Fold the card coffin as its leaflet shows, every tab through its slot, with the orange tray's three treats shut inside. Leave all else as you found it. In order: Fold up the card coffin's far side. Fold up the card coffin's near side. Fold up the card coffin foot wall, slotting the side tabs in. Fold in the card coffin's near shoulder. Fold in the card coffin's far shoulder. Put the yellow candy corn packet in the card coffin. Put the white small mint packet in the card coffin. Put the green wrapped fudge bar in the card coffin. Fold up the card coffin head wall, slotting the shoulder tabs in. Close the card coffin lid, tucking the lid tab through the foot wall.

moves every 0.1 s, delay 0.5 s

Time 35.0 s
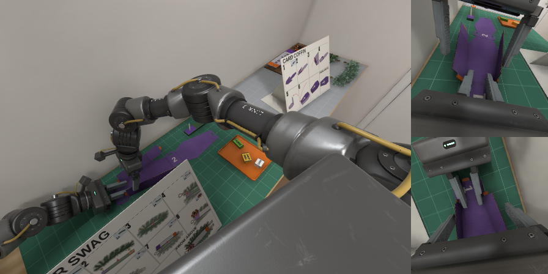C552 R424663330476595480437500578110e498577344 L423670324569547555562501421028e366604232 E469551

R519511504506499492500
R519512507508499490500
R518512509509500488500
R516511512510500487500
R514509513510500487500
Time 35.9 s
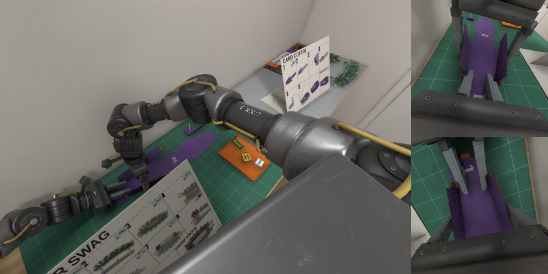C552 R434668332491599493437500578110e496577342 L423670324569547555562501421028e366604232 E469551

hold
R501503503501500499497 L498512499
L497506499497499502500
R499503503500500500497 L496498497497498502500
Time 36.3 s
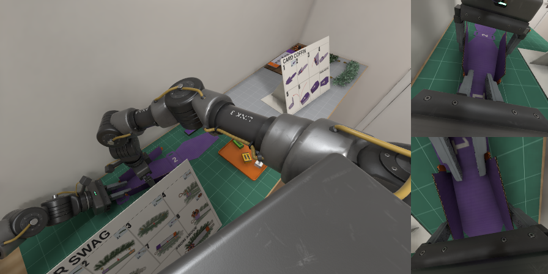C551 R439671336506600505437499577108e489576336 L423670324570547555561501421027e367605232 E469551

L490492491496498504500
R499501501500500500497 L483489485495499506540
L482492483495500507540
L486497486495501506540
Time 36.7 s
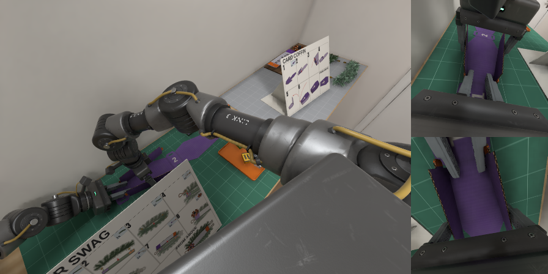C551 R440671337510599509437500578103e486576334 L423670324569547555561501421028e366604232 E469551

L492500492497501503540
L497501498499500501540
L500504500500500500540
L500506500
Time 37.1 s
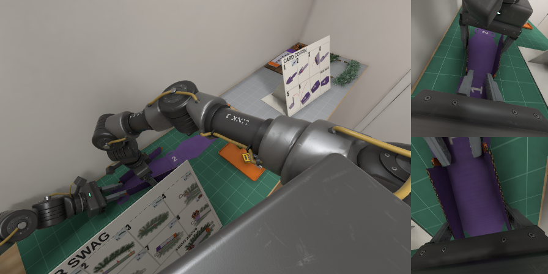C552 R441672337511599509437500578100e487576333 L420667320566553554563500422028e363600227 E469551

L500508500
L500508500
L500507500
L500505500
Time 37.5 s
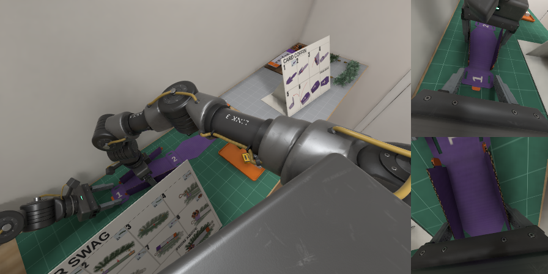C552 R441672337511599509437500578100e486576333 L416667316563558551563500422074e360597225 E469551

hold
L501501500
hold
hold
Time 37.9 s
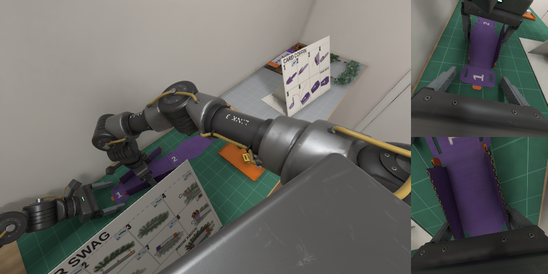C552 R441672337511599509437500578100e486576333 L416670316563558551563500422099e361598226 E469551

hold
hold
R501500499
R501500498
R501500499
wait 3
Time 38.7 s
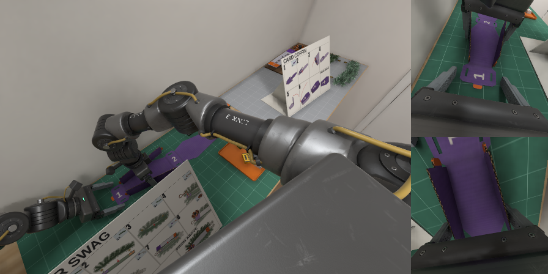C552 R441672337511599509437500578100e486576333 L416670316563558551563500422099e361599226 E469551

L501501501
L500501501500500501479
L500501502
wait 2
L500501501
L500501501500499500496
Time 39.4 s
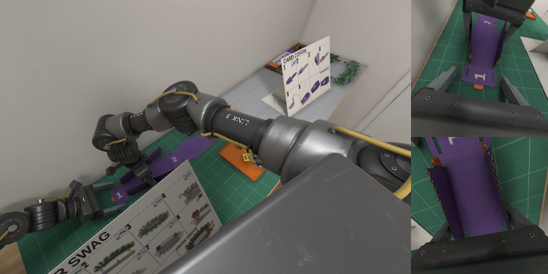C552 R441672336511599509437500578100e487576333 L415670316563558551563500422099e361599226 E469551

hold
L500499501
L500496501
L500493501
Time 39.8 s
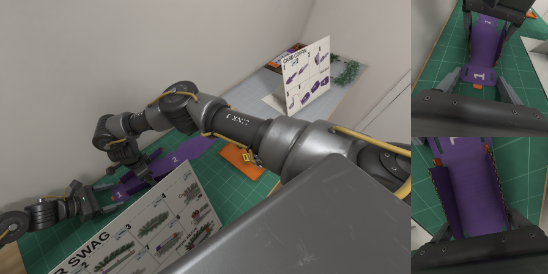C552 R441672336511599509437500578100e487576333 L415671316563559551562500422081e361599226 E469551

L501491502
L502490502
L504488503
L505488505
L507489506
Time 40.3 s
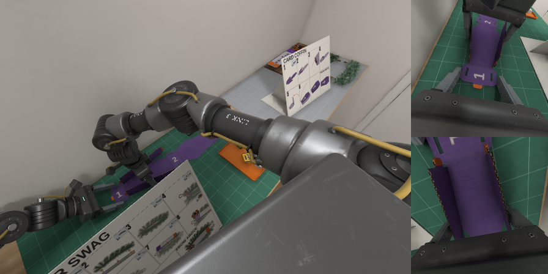C552 R441672336511599509437500578100e487576333 L416670316563559551563500422081e361598226 E469551

L508491506
L508493507
L508494507
L508496507
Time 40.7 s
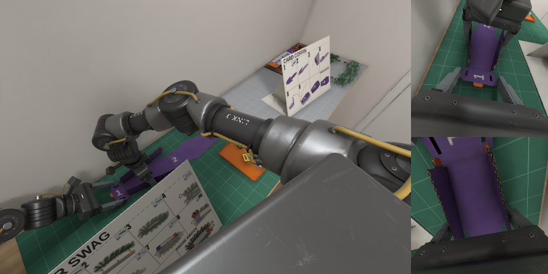C552 R441671336511599509437500578100e487576333 L416666317563559551563500422081e360597226 E469551

L508497506
L507499505
L506499504
L505500504
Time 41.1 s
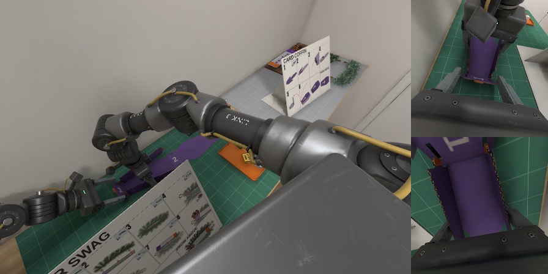C552 R441672336511599509437500578100e487576333 L419662319563559551563500423081e360596228 E469551

L505501504
L504501504
hold
hold
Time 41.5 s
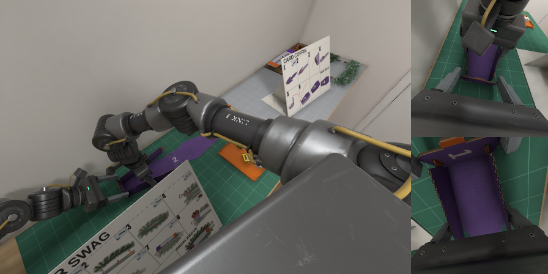C552 R441672336511599509437500578100e487576333 L422661322563559551563500423081e361596230 E469551

L501501501
hold
hold
R500500499499499500510
